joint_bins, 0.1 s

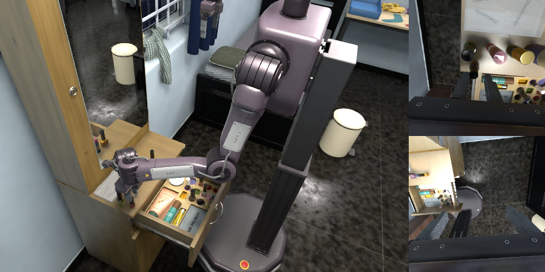R joints 153 44 -130 123 -76 40 158, 392 -208 1242, 0 0 -100, 0 -100 0, 110. L joints 3 14 21 76 -65 -77 42, 418 375 790, -1 0 -100, 0 -100 0, 28. Torso joints 853. Base. Camera -35 886 1730, 25 -69 -68, -91 -41 8

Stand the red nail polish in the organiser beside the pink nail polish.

128 128 128 128 128 128 128 255 128 128 128 128 129 129 128 65 128 128 128 128
